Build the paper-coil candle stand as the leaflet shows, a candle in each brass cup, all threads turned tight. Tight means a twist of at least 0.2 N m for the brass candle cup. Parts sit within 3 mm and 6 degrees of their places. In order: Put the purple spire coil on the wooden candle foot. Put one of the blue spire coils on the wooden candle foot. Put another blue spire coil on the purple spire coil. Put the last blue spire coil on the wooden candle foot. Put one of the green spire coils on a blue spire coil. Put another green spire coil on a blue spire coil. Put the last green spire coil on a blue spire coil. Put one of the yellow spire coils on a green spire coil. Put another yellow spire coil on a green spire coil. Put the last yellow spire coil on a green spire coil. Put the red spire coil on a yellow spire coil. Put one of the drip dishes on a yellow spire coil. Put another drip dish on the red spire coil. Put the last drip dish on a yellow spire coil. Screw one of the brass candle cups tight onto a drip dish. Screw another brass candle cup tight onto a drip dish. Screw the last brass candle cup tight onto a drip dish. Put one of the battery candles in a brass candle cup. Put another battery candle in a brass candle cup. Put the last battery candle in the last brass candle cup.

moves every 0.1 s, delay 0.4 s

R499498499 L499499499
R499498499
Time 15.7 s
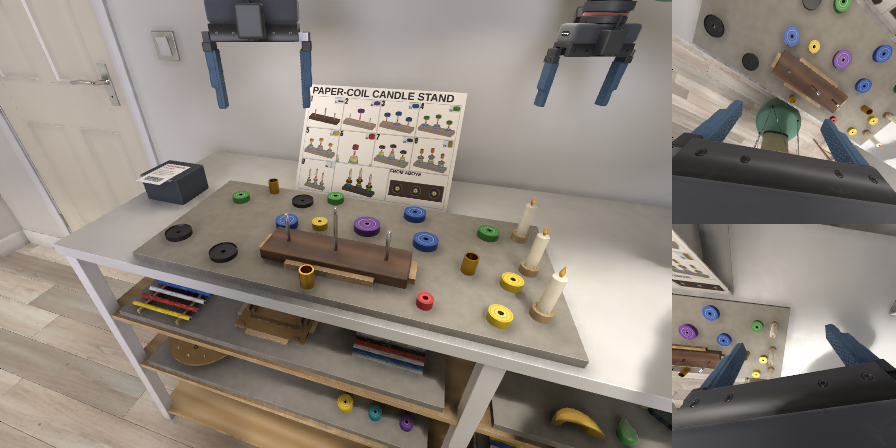C534 R613538407500600500600500503110e669512297 L475531372499600500600501503110e362496321

hold
Re498497505 Le502500505
R499499498e499495505 Le501497506
Re499493505 L499500498e501496506
Re499493505 Le501496506
Re499492506 Le501494506
Re500490506 Le500493507
Re500489506 Le500493507
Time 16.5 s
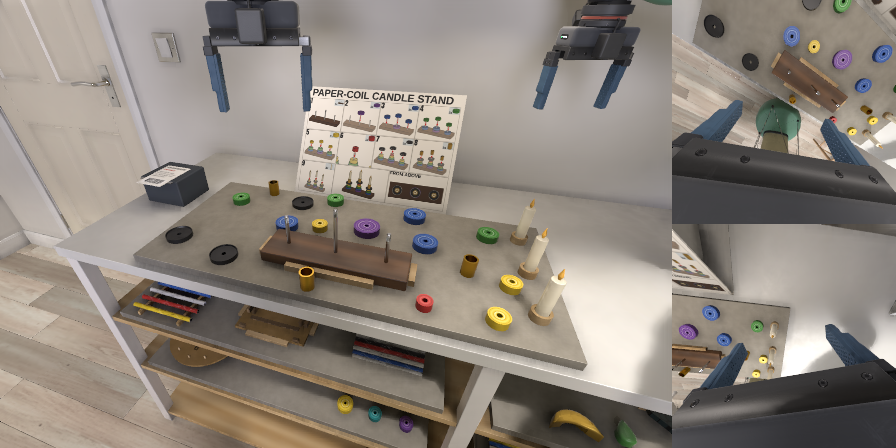C534 R613541407500600500600500503110e670513297 L475533372500600500600500503110e361497321

Re500489505 Le500492507
Re500488505 Le500491507
Re500487506 Le500491507
Re499487506 Le500491507
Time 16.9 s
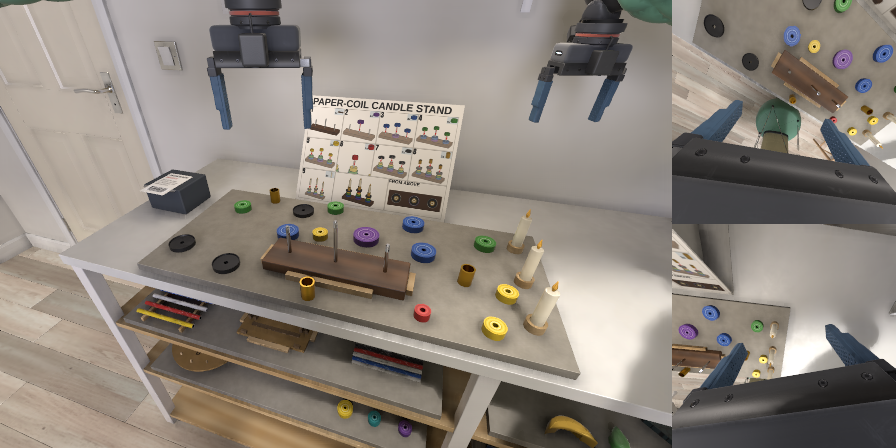C534 R613547407500600500600500503110e671515297 L475539372499600500600501503110e360500322

Re499488506 Le501492507
Re499489506 Le501493507
Re499488506 L499498499e501492507
Re499488506 Le501492507
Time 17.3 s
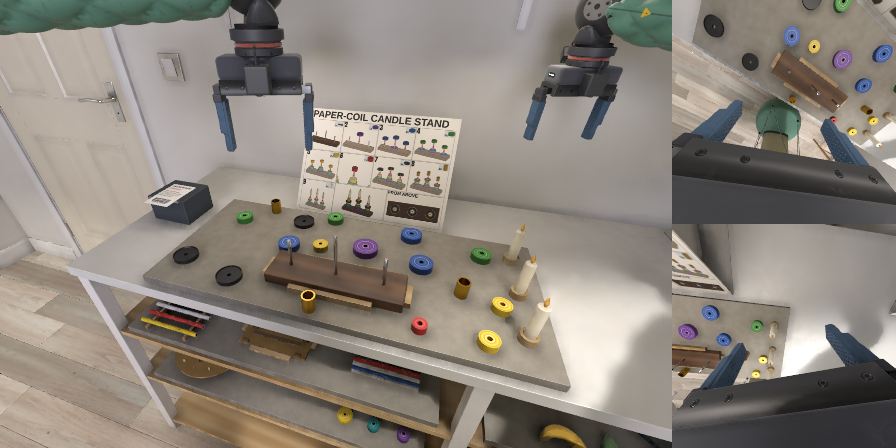C534 R613556407500600500600500503110e673518296 L475548372499600500600501503110e359503323

Re499488507 Le501492507
R499498499e499487507 Le501491507
Re498486507 Le501491507
Re498486507 L499498498e502492507
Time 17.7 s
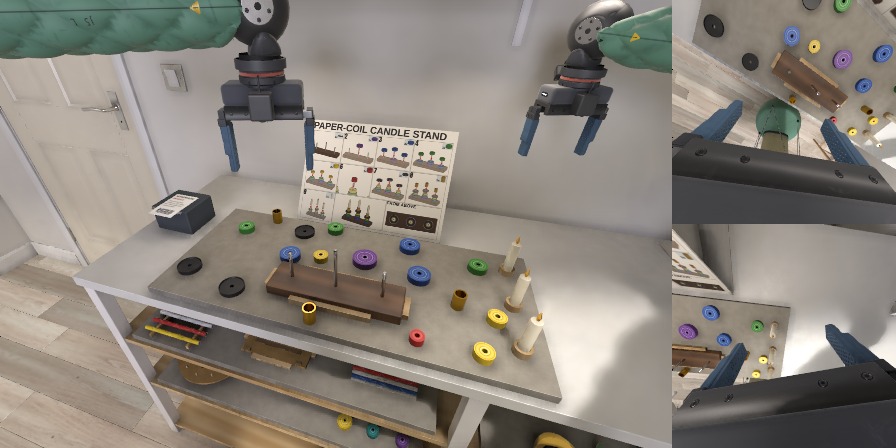C534 R613563407500600500600500503110e674520296 L475555372499600500600501503110e358505324

Re498490507 Le502494506
R499497499e497493507 L499498499e503497506
Re497495507 Le503499505
hold
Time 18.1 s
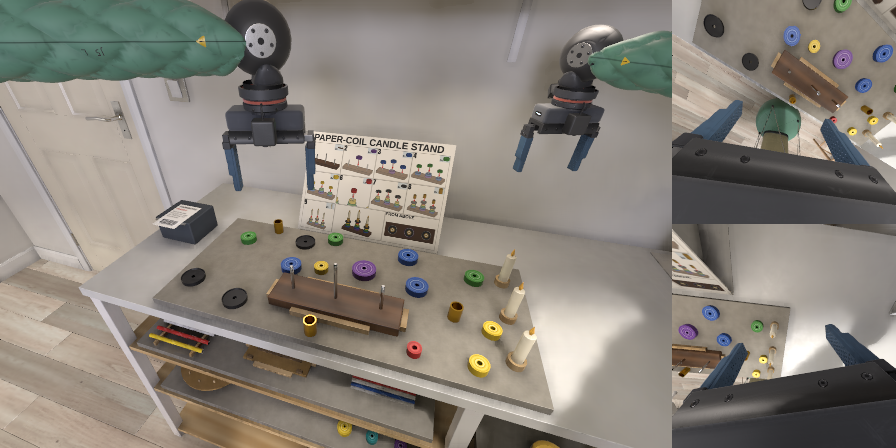C534 R613573407500600500600500503110e675524296 L475565372499600500600501503110e357510326

hold
hold
hold
hold
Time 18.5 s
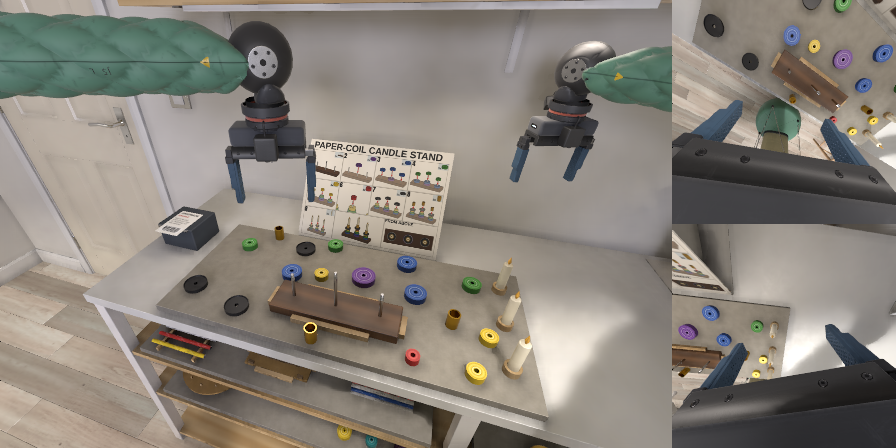C534 R613578407500600500600500503110e675526296 L475570372499600500600501503110e357512326

R487500496499502500500 L490498492
R474503494497505500500 L479498484
R461505492497506499500e484492523 L468498477e474507480
R452508491497506500500e481491526 L460498472500500499500e468508472
R448509490497506500500e479492529 L457498469e465511468
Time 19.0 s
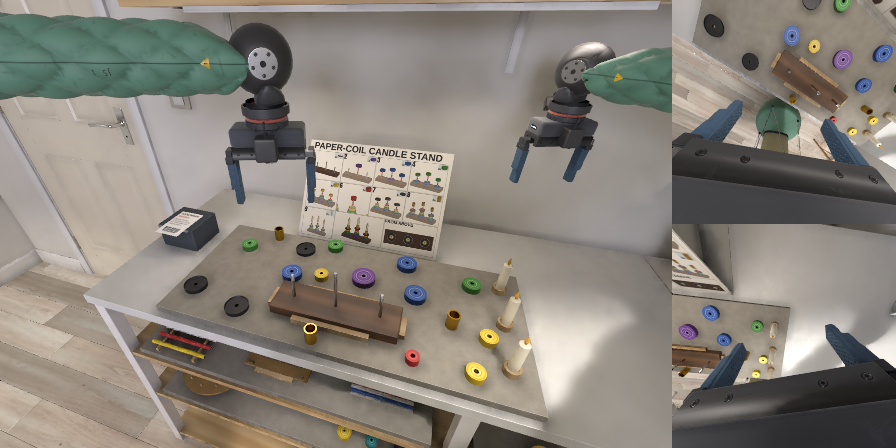C534 R613578407500600500600500503110e675526296 L475570372499600500600501503110e357512326

R448510490496506500500e477494530 L458499468e466514467
R449510491497506501500e476494530 L459499469e468514465
R450511491497505501500e475495530 L459499470e469516463
R450509491497505501500e473496530 L460498470e470517462
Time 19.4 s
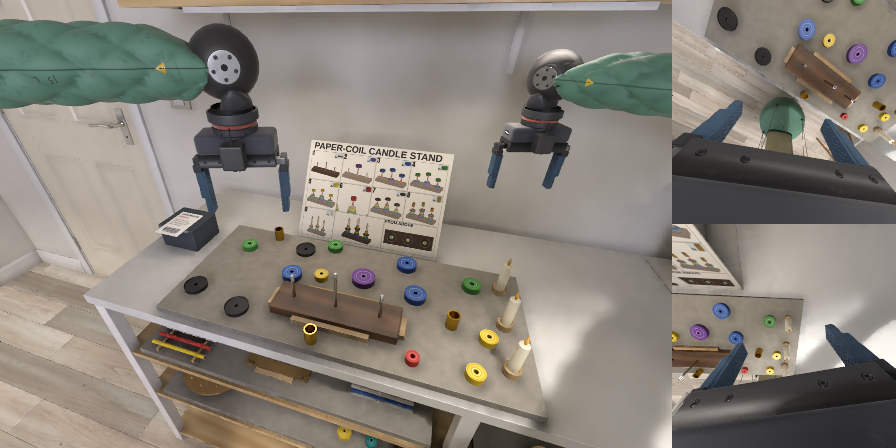C534 R598581405500600496600500495110e670523302 L463570363500600500600500503110e345515316

R448509490497506501500e471496531 L459499469e471519458
R449509490497506501500e470497531 L458499468e472521456
R449510490497506501500e469498531 L458498468e474522454
R449510490497506501500e467499531 L458498469
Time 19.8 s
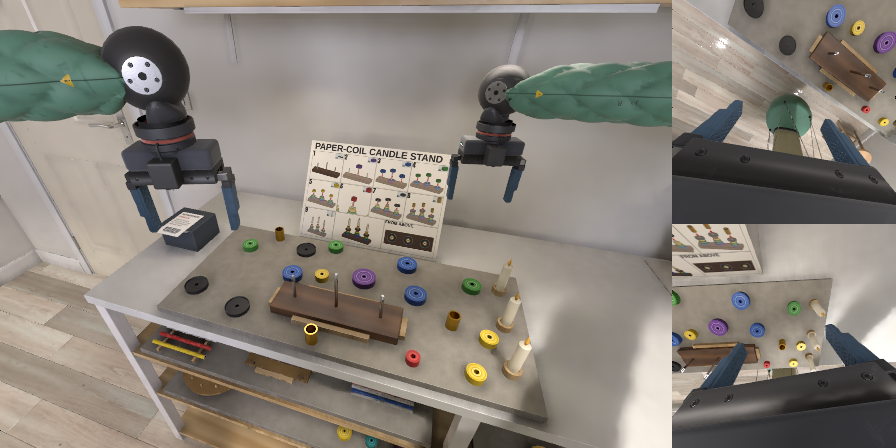C534 R576587401499600491599500486110e662520313 L445571350500600500600500503110e330521299

R450509491497505501500e467501530 L460499470
R451510491497505502500e466502529 L464498473
R452510491497505502500e466502527 L470498476
R456509492498504501500e467502525 L479498482
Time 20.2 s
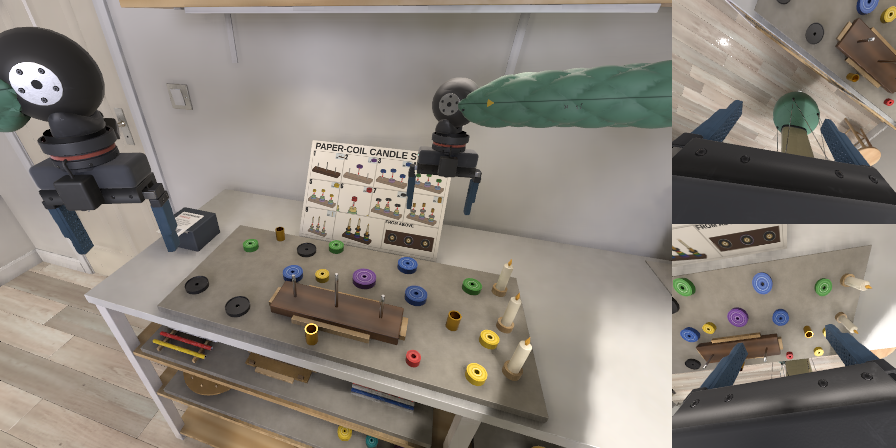C534 R554592398497599486597499477110e651517325 L427570337501600500600499503110e316530277

R461508492e469503523 L486498488
R473506494e476503517 L494498495500500501500
R483503496
R492500498
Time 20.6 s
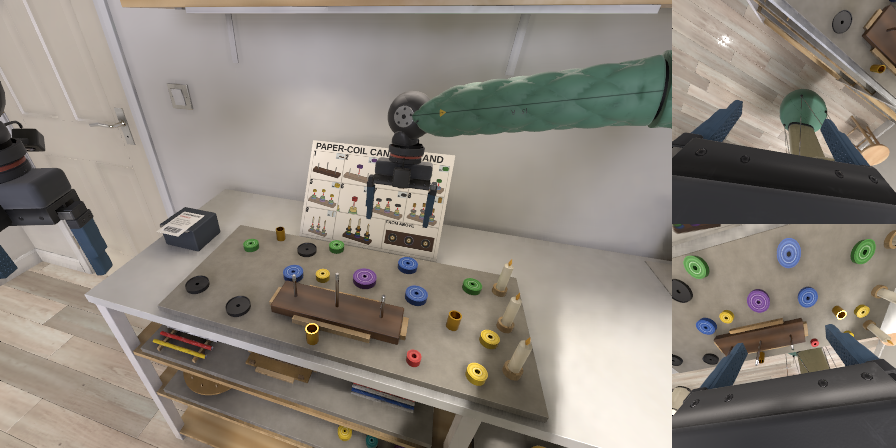C534 R532596394495598482595499470110e639516336 L411570326501600500600499503110e309541257

hold
hold
hold
hold
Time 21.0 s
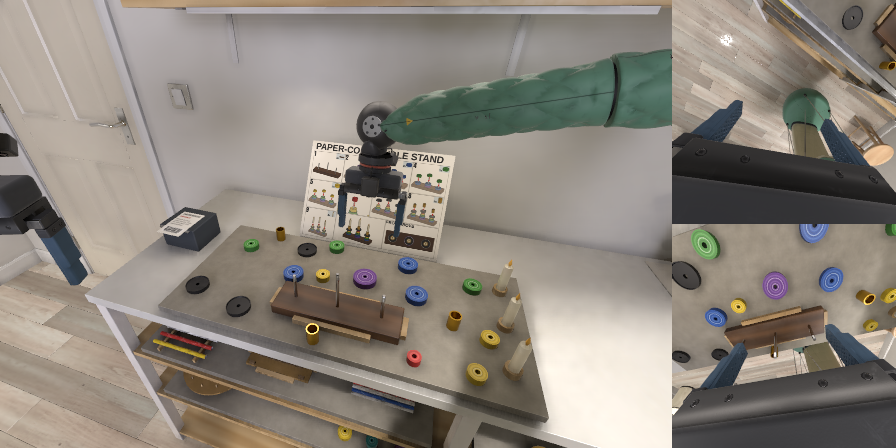C534 R519600392494598481595499468110e630516342 L407571323500600500600500503110e308544251

hold
R502498498 L502497498
R503498498
hold
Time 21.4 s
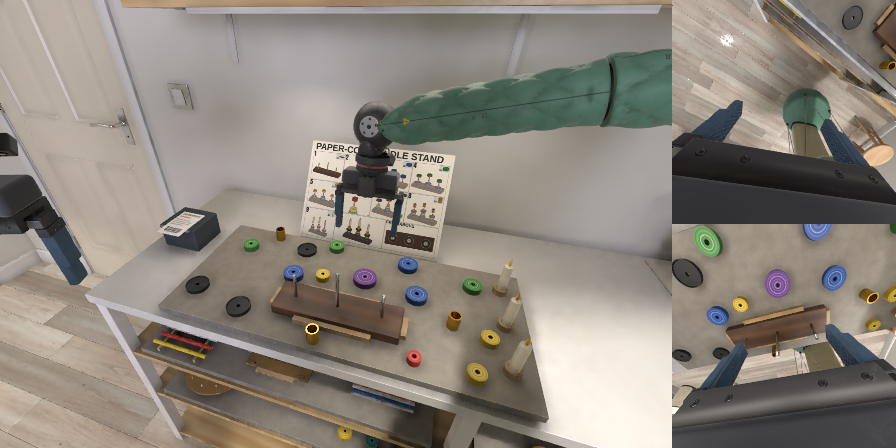C534 R518600392494598481595500468110e629516342 L407571323500600500600500503110e307544251

hold
hold
R501509502497499501465
R502521505493499503500
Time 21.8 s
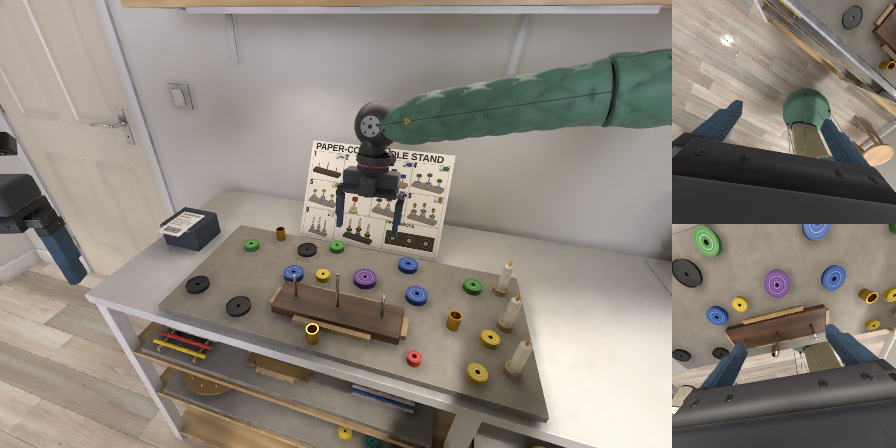C534 R518600392494598481595500468110e629516342 L407570323500600500600500503110e307544251

R504535508491499503500e492530515
R505542510492500503500e491532515
R504544509492500503500e489536516
R503543508492499503500e488535515
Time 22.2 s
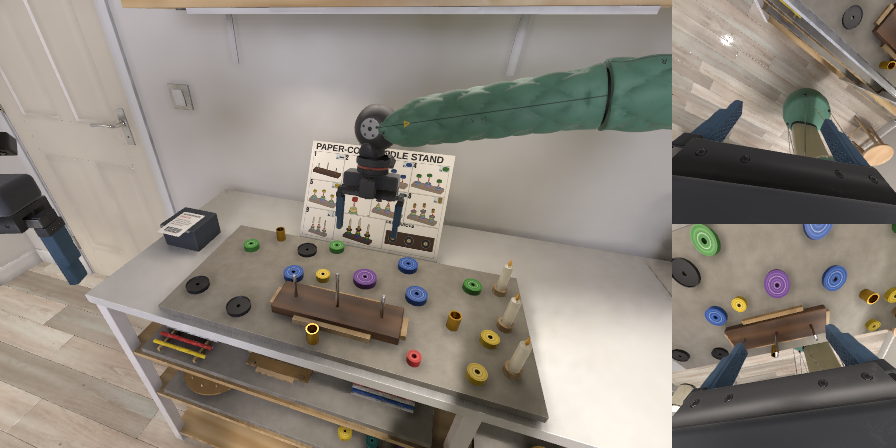C534 R518603393493597478595500469110e629518343 L407570323500600500600500503110e308544252

R503539507e488530513
R503535505e490524510
R502525503e491518508
R501515500e492511506
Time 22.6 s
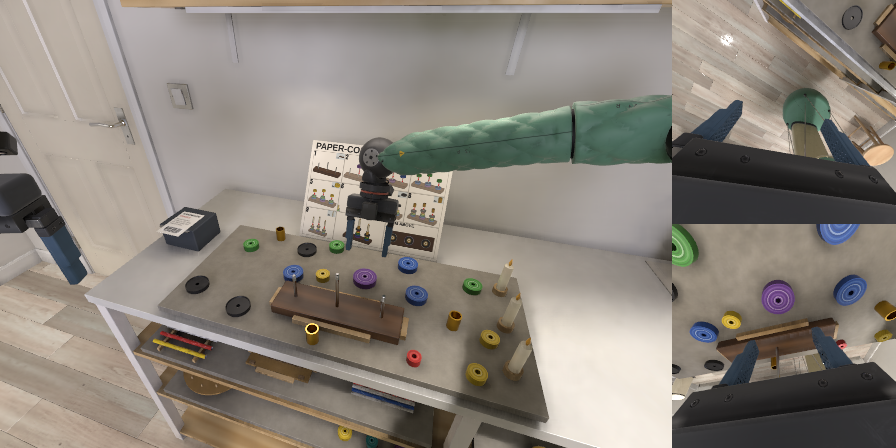C534 R520621397489593465595500469075e627531348 L407570323500600500600500503110e307544251

R501506499e494506504
Re496506503
hold
hold
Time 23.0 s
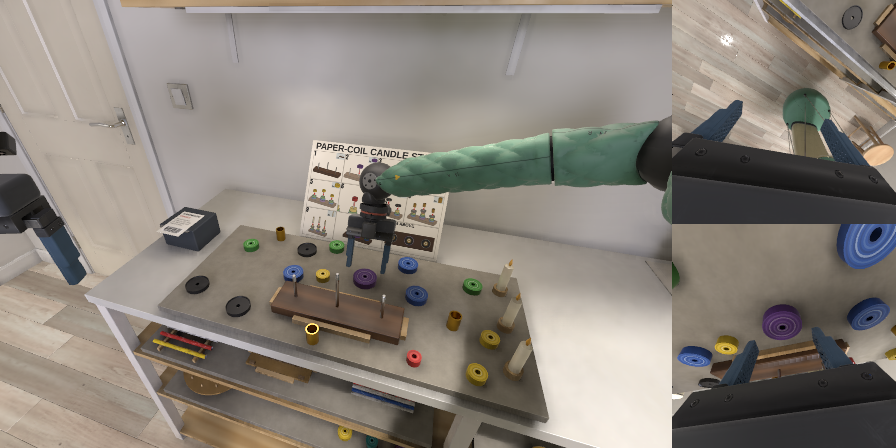C534 R520635399488592463595500470075e625540351 L407570323500600500600500503110e307544251

R501507500500501500500
R501514500
R501514499
R501509499500500500500
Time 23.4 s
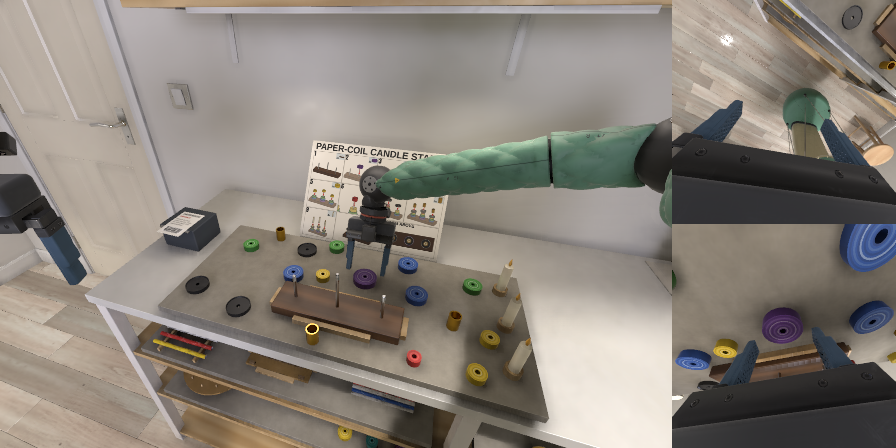C534 R520636399488592463595500470075e625541352 L407570323500600500600500503110e307544251

R501504499
hold
R501499499500500500460
R501499499500500500460
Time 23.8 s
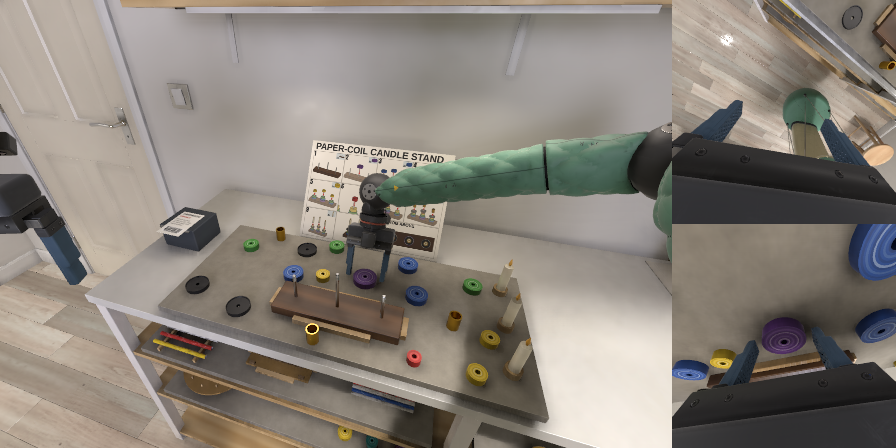C534 R520642399488592463595500469075e624544352 L407570323500600500600500503110e307544251

R501499499500500500460
R501498499500500500460
R501498499500500500490
R500498499500500500490
R500499499500500500490
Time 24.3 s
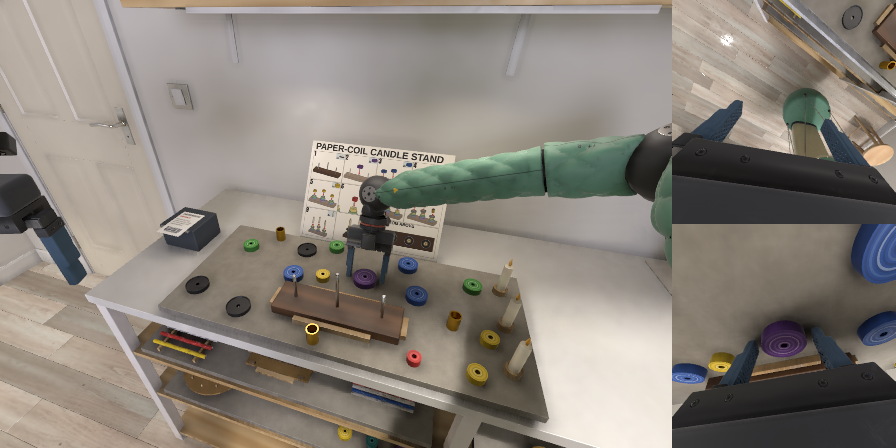C534 R520642399488592463595500469070e624545353 L407570323500600500600500503110e307544251

hold
hold
hold
hold
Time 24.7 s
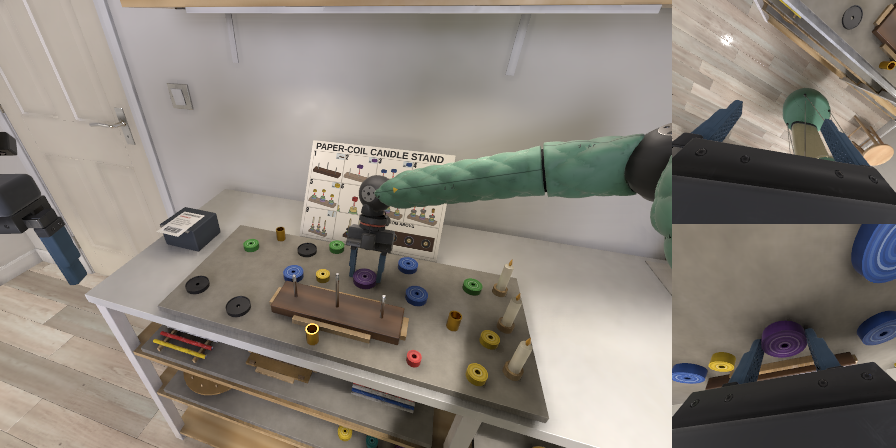C534 R520642399488592462595499469058e624545353 L407570323500600500600500503110e307544251

hold
R501488499e495496502
R500477497e499490499
R497465493e499484498
R493458488e498482498
R489456482e499481497
R487460477e497483498
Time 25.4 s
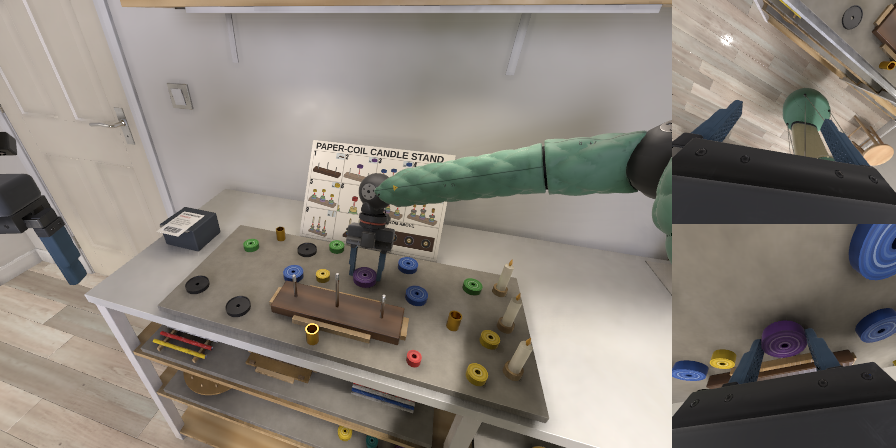C534 R520639399488592462595499469058e624544352 L407570323500600500600500503110e307544251

R484463473e496483498
R481465470e494484499
R480469468e493485500
R481473468e492488501
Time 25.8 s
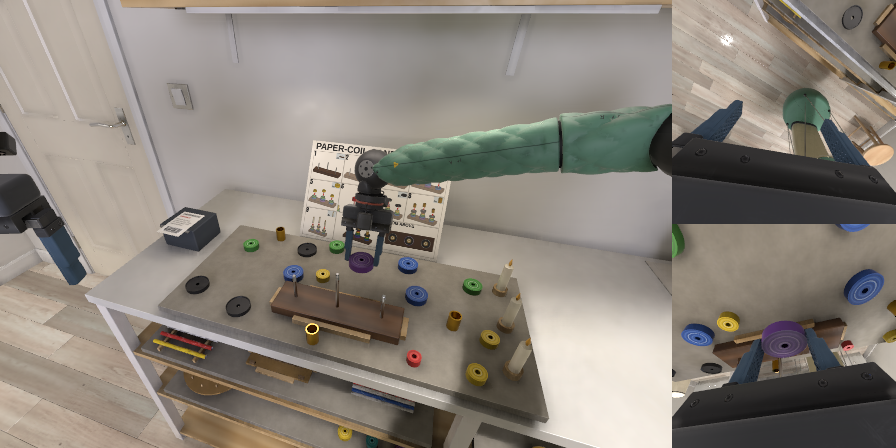C534 R517625395488592463595500469058e625534350 L407570323500600500600500503110e307544251

R483486472e491494503
R487500478500500501500e491501505
R493509488
R498511495
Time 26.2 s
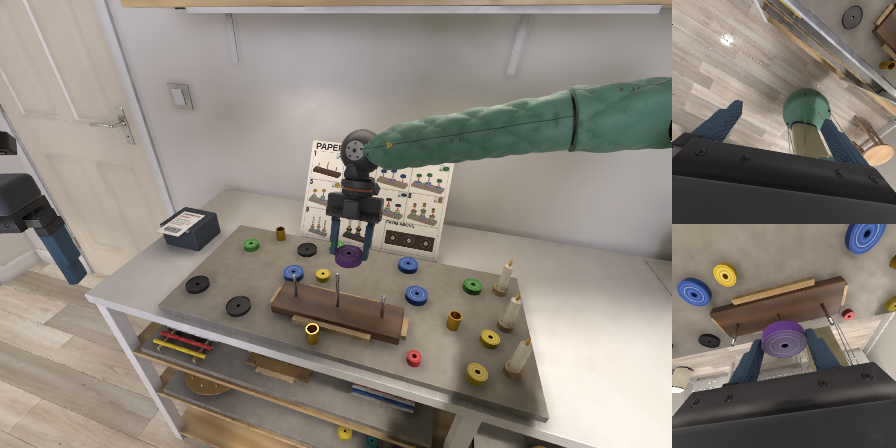C534 R507609380489592463595499469058e625526348 L407570323500600500600500503110e307544251

R501507499
hold
hold
hold
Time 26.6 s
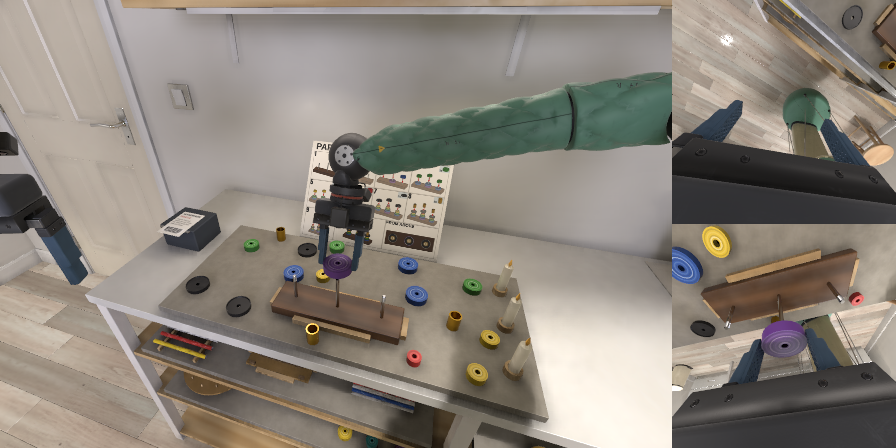C534 R502609373488592463595500469058e623524349 L407570323500600500600500503110e308544252

R501500499
R501502499
R501502498
R501502498
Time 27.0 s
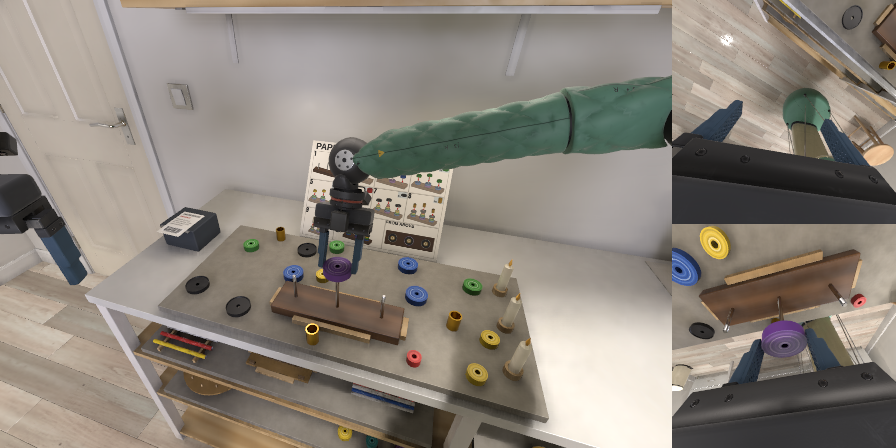C534 R502611373488592463595500469058e623525349 L407570323500600500600500503110e307544251

R501502499
R501502499
hold
hold
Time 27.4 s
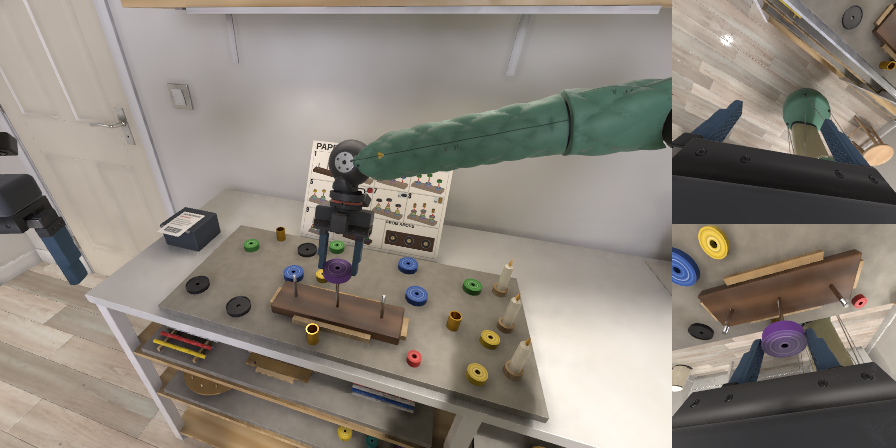C534 R502612373488592463595500469058e623526349 L407570323500600500600500503110e308544251

hold
R501511499
R501524499e493513507
R501533499e490517509
R501536499e492521509
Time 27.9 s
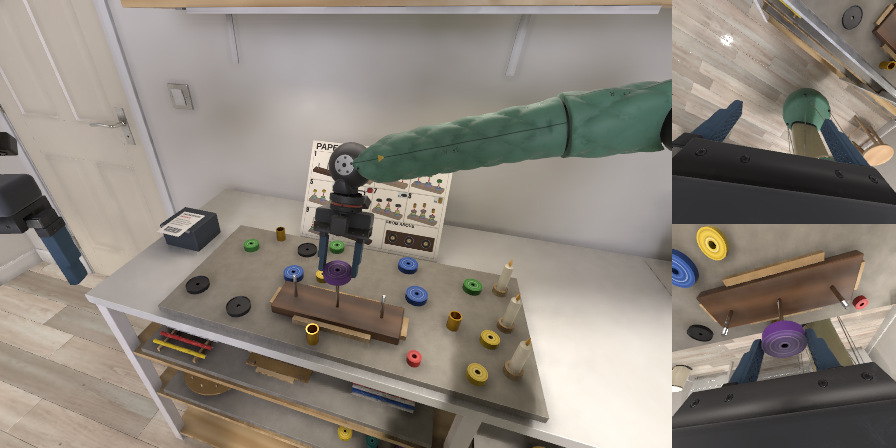C534 R502613373488592463595500469058e623526350 L407570323500600500600500503110e308544251

R501533499e491522509
R501526499e493518507
R501519499e493513506
R501511499501500500517
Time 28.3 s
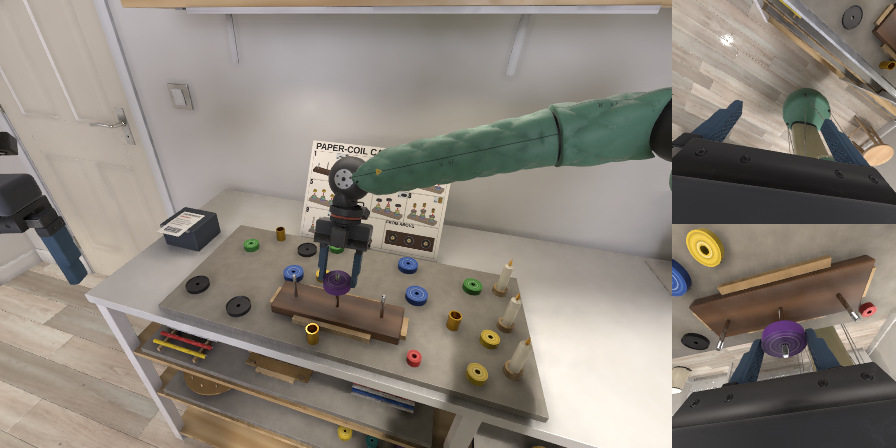C534 R502622373488592463595500469058e621530351 L407570323500600500600500503110e308544252

R501505499
hold
hold
hold
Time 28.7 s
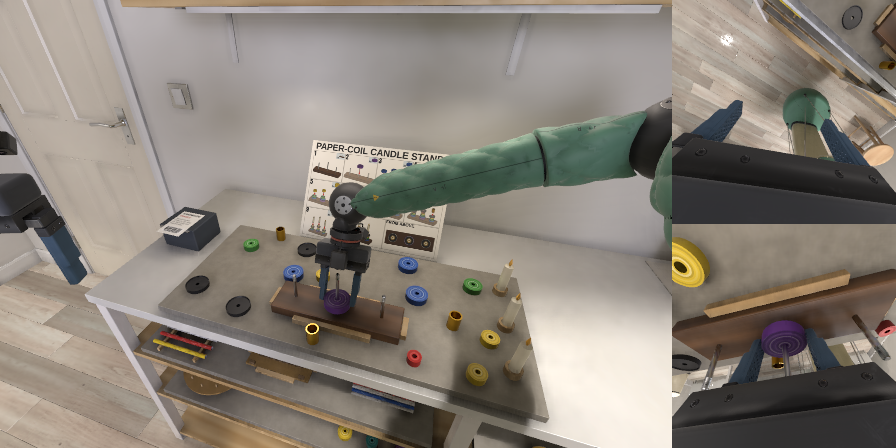C534 R502635373488592463595500469058e620536353 L407570323500600500600500503110e308544251

hold
R502488500503500499500
R505480503507500498500
R518484513508500498500
R531492524508500497492e513489491
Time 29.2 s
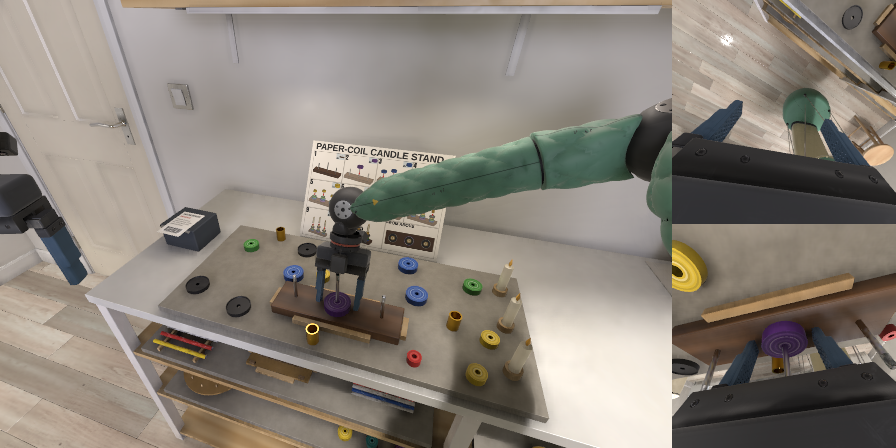C534 R502637373488592463595500469075e619537354 L407570323500600500600500503110e308544251

R539497530508500497500
R539498531509500497500
R539500531509501497500
R538500530509500497500e513499492
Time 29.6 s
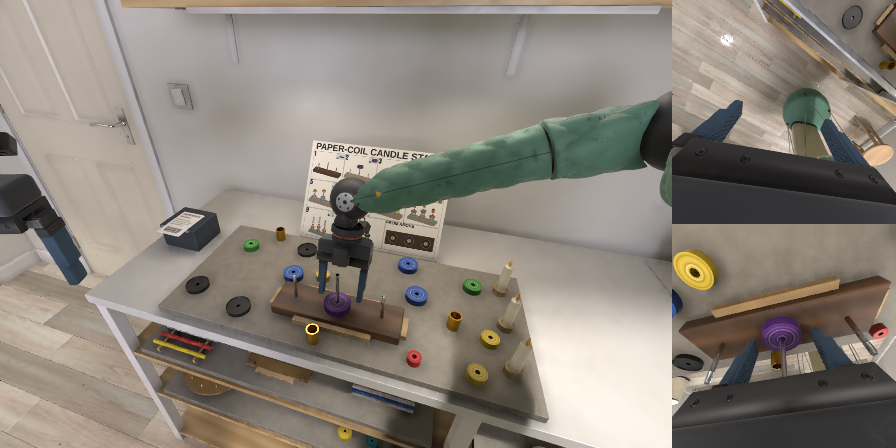C534 R506631376490595471595500469075e622532352 L407570323500600500600500503110e308544251

R538499529509500497500e512497492
R538499529508500497500e512499492
R539500531508500497500e513502492
R537501530508500498500e511502493
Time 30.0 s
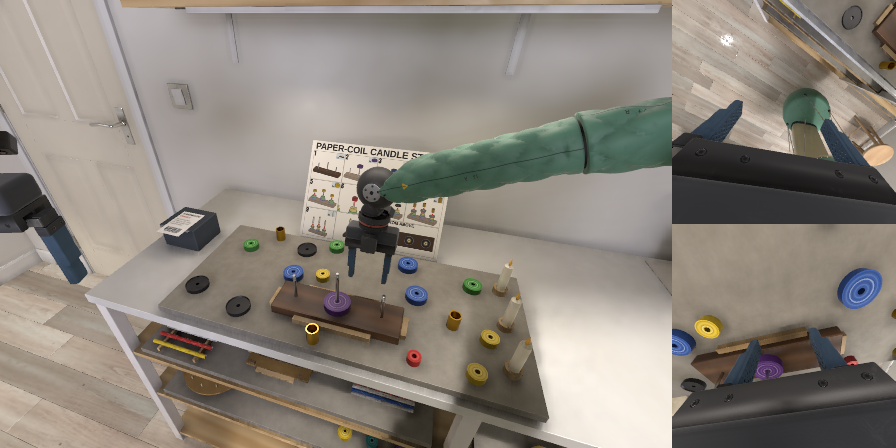C534 R522631389494598483595500469067e630529346 L407570323500600500600500503110e307544252

R534502527506500499500
R528505521
R516509511
R506510503
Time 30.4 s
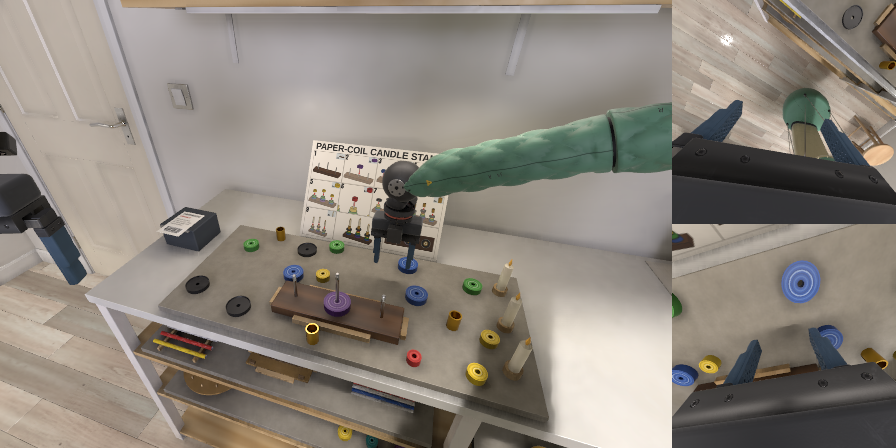C534 R539631403499600495595500469067e637528341 L407570323500600500600500503110e307544251

R501506500
hold
hold
hold
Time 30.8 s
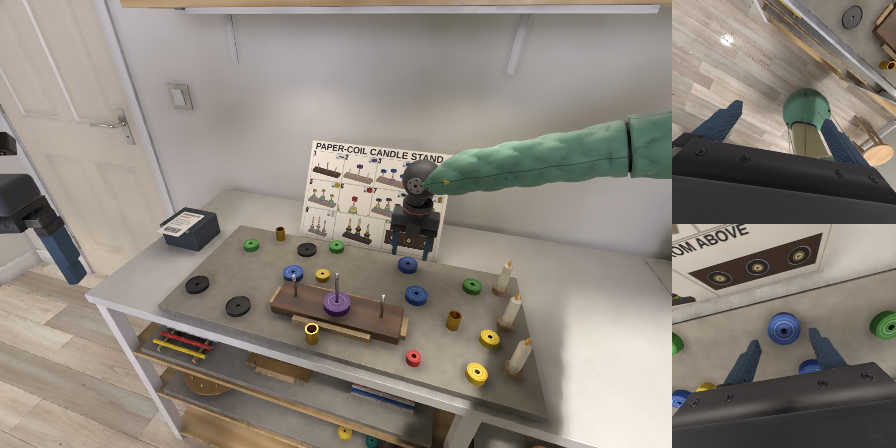C534 R550634412499600500595500469067e641530338 L407570323500600500600500503110e307544251

R501508499
R501516499
R501517499
R501511499e492506507
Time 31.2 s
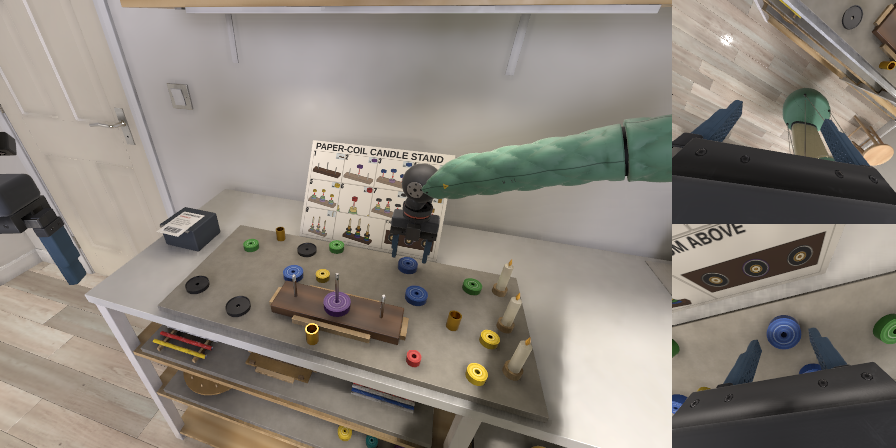C534 R550636412500600500595500469067e641531339 L407570323500600500600500503110e307544251

R501505499
hold
hold
R501498499500500500460
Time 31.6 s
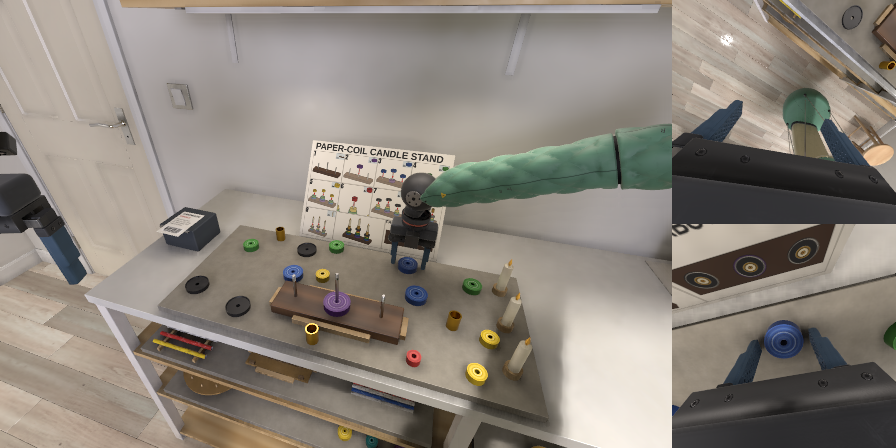C534 R550642412500600500595500469067e641534340 L407570323500600500600500503110e307544251

R501499499500500500460
R500499499500500500460
R500499499500500500490
R501499499500500500490
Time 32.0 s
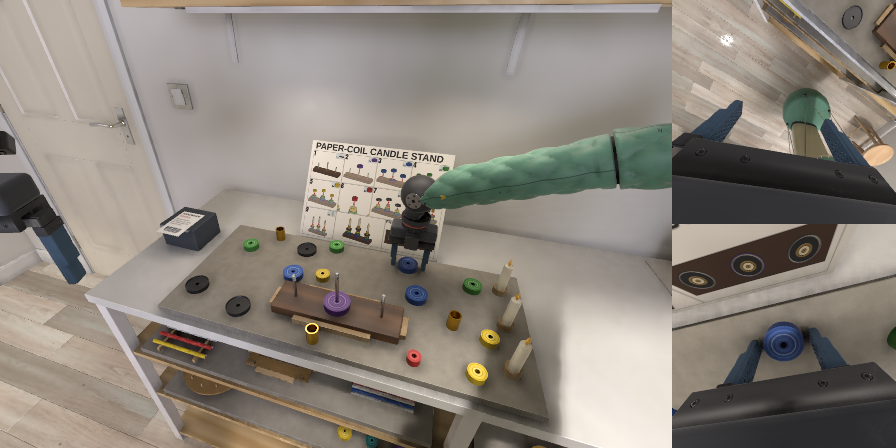C534 R550643412500600500595500469067e640533340 L407570323500600500600500503110e307544251

R501498499500500500490
hold
R501499499
hold
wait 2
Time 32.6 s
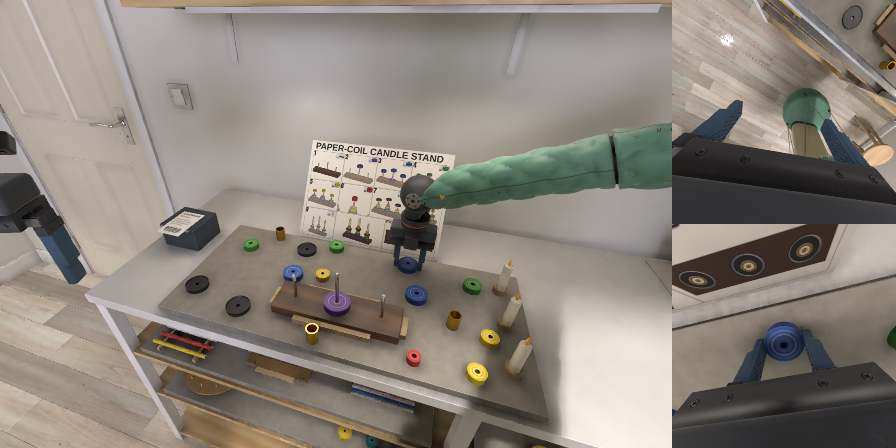C534 R550643412500600500595500469050e640533340 L407570323500600500600500503110e307544251

R499489494
R495479487
R488474475
R482475462e499486497
R479475456e498484497
R479476456e498485497
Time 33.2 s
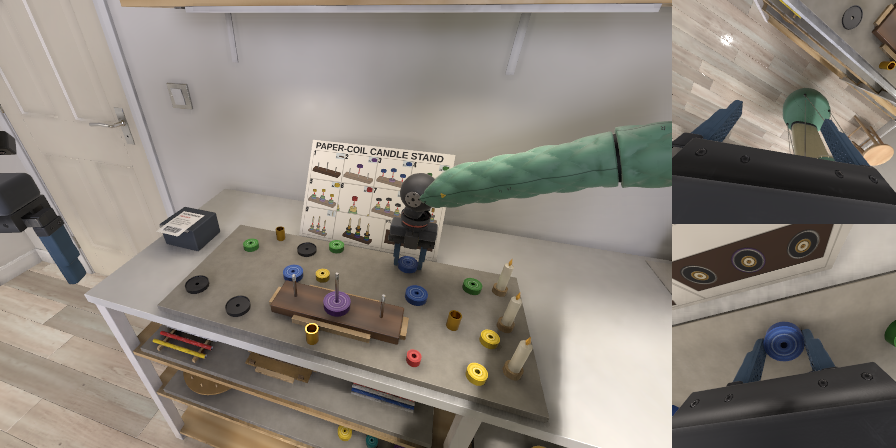C534 R549640410500600500595500469050e640533340 L407570323500600500600500503110e307544251

R479476456e498486497
R480477457e495487499
R479476457e493486500
R479476457e492485500
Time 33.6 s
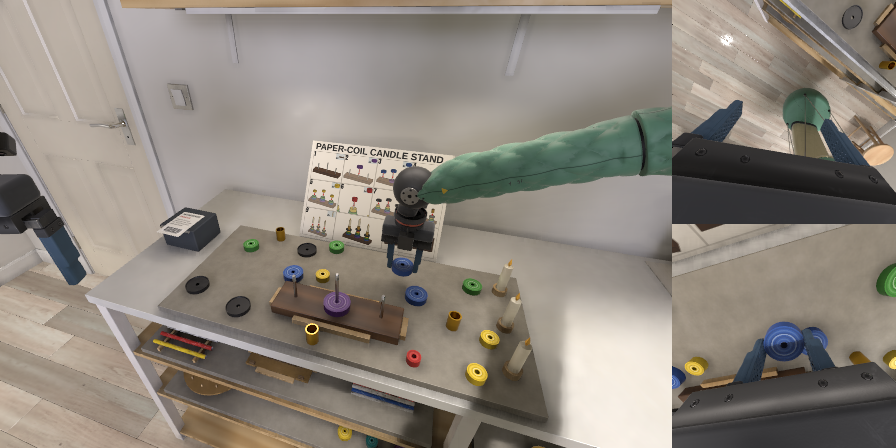C534 R541630395500600500595500469050e642526337 L407570323500600500600500503110e307544251

R482482461e491489502
R485489467e491493504
R491501481
R498510493
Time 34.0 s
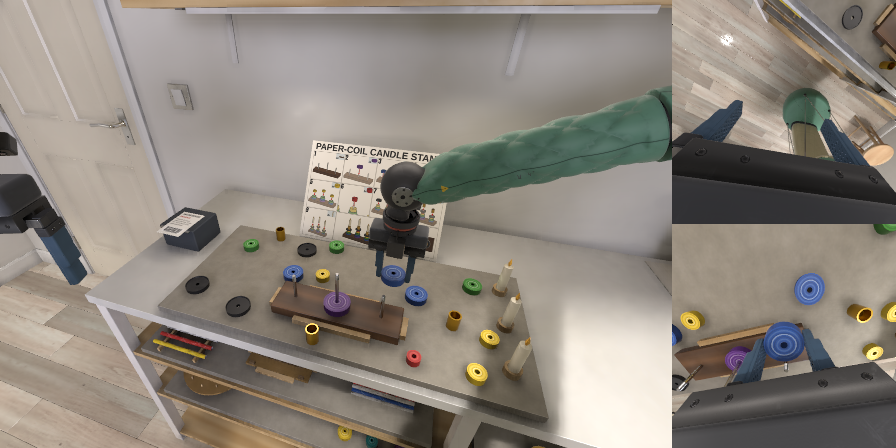C534 R533621378500600500595500469050e641518334 L407570323500600500600500503110e307544251

R501508499
R501502500
hold
hold
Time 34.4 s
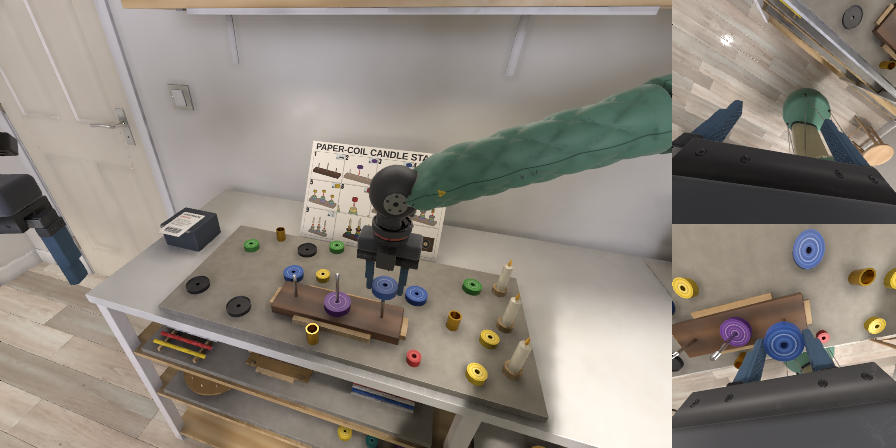C534 R526618365500600500595500469050e639514335 L407570323500600500600500503110e308544252

hold
R501501499
R502503500
R502502500
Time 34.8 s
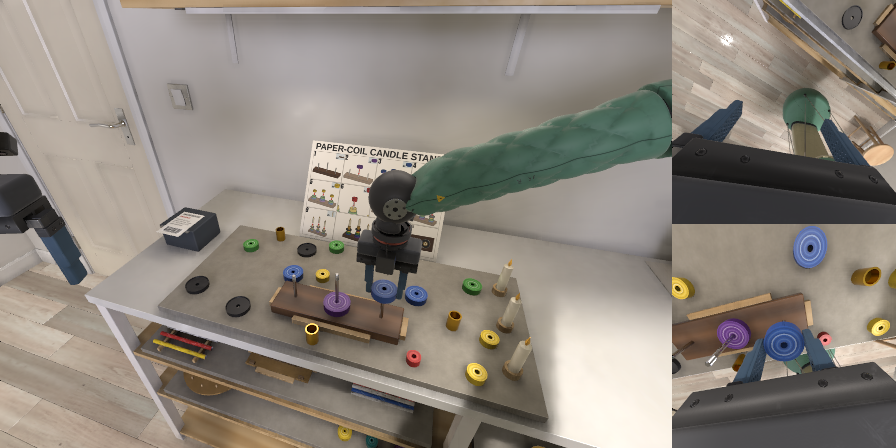C534 R526620365500600500595500469050e639516336 L407570323500600500600500503110e307544251

R501501499
R501502499
R501503499
hold
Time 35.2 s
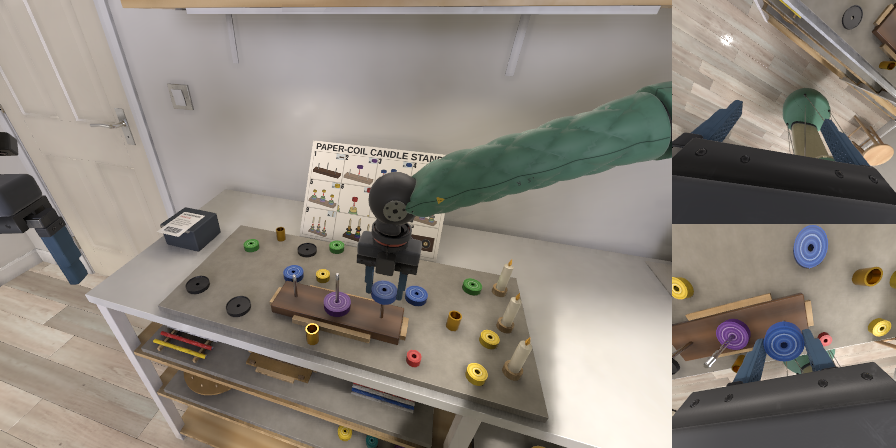C534 R526620365500600500595500469050e639516336 L407570323500600500600500503110e307544252

hold
hold
R501507499
R501516499
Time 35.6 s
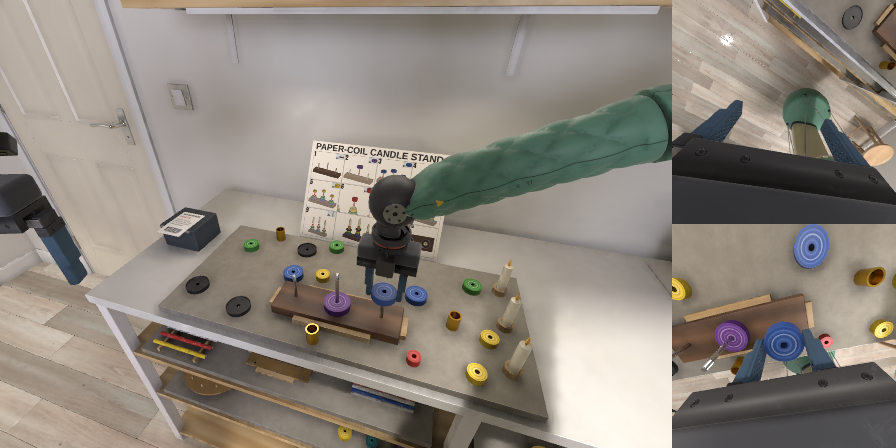C534 R526622366500600500595500469050e639517336 L407570323500600500600500503110e307544252

R501522499e491511510
R501523499
R500520499
R501516499
R501511499
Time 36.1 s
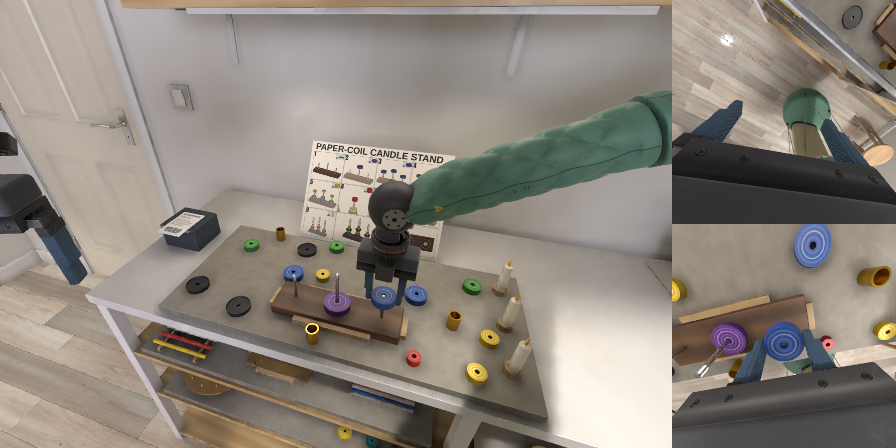C534 R526625366500600500595500469050e638519338 L407570323500600500600500503110e307544252

R501508499501500500516
R501503499
hold
hold
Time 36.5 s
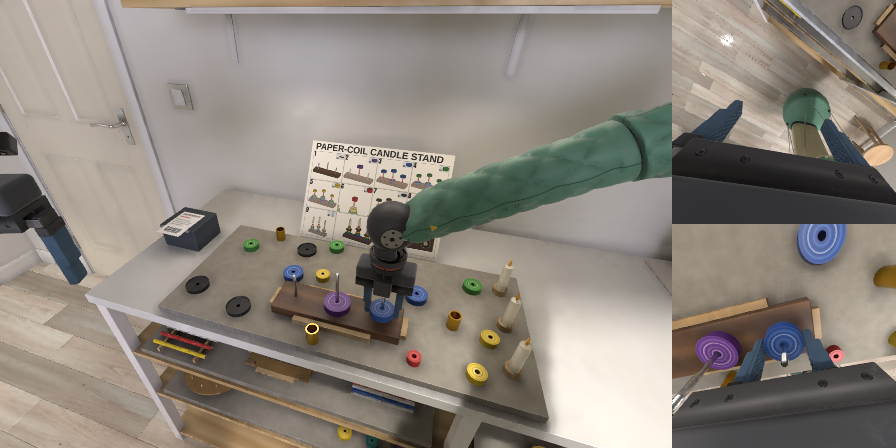C534 R526635365500600500595500469050e636523340 L407570323500600500600500503110e307544252

hold
hold
R503488501
R507479504e504492494
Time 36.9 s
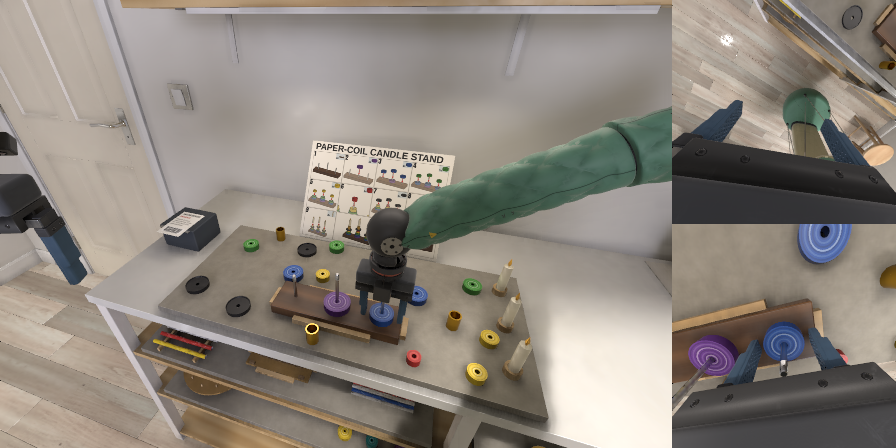C534 R526637365500600500595500469066e636524341 L407570323500600500600500503110e307544252

R519481514e512494489
R533489525e521502485
R540494530e524507484
R541496532e522508485
R534503527e516515491
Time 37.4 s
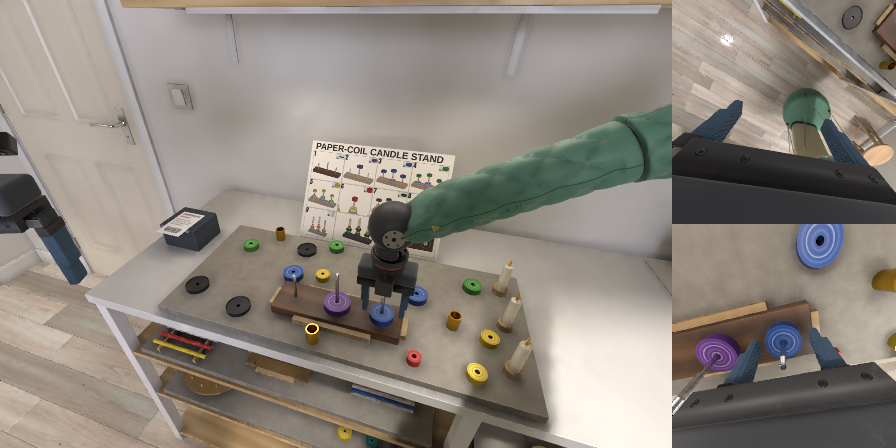C534 R527633366500600500595500469066e637522339 L407570323500600500600500503110e307544251

R527511521e515528496
R515514511e507527502
R505513503500500500500e499514505
R501508499
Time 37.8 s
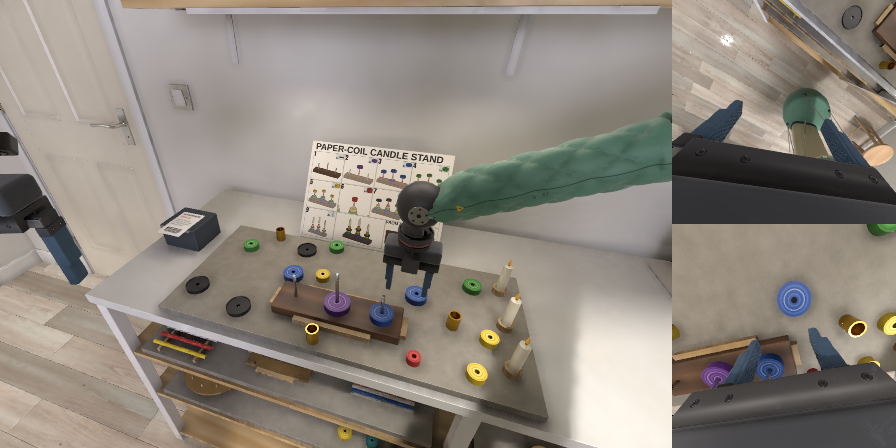C534 R542630379500600500595500469066e648523331 L407570323500600500600500503110e307544252

hold
hold
hold
R501508499
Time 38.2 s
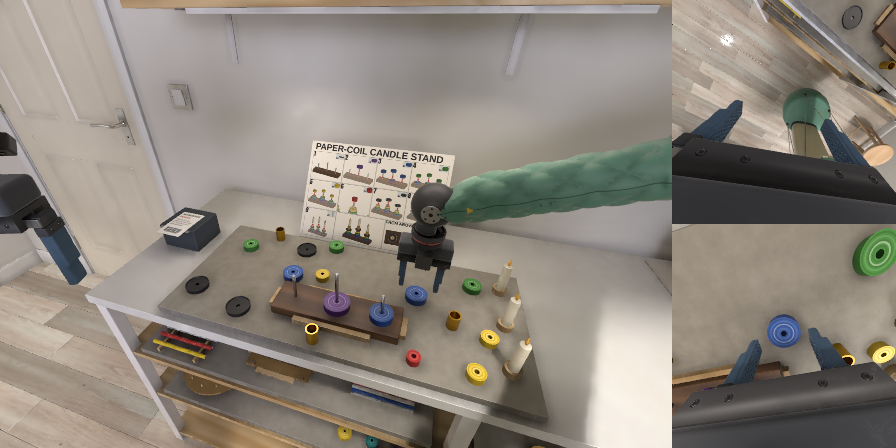C534 R550635385500600500595500469066e652532329 L406570323500600500600500503110e307544251

R501516499
R501515500
R500511499
R500506499
